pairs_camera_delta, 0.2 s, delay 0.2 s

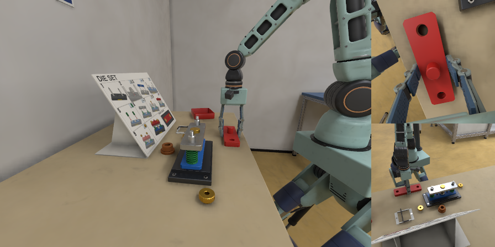R 187 35 697, 1 95 30, -99 -4 16, 55. Base. Camera 272, -1 -95 -30

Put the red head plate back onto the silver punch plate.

position x=-3 y=-30 z=-12 grip=-10
